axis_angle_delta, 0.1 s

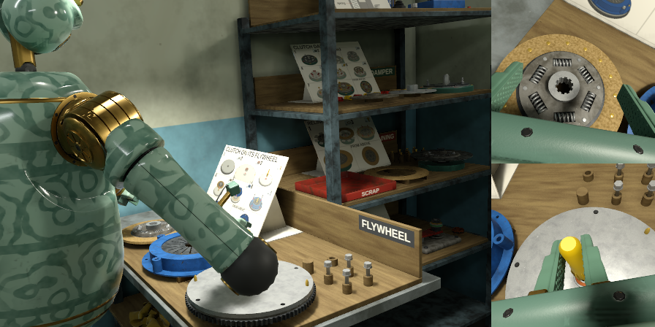R 437 -166 172, 81 4 -58, 5 -100 0, 19. L 571 426 146, 76 2 -65, 2 -100 0, 110. Base. Camera -384 -945 577, 72 67 -19, 67 -74 -7

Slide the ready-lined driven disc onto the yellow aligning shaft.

right position: -0.1 0.0 -0.4; rotation: -0.55 -0.71 -0.44 0.1; gripper: 0.0
left position: 0.9 0.2 -1.7; gripper: 7.2
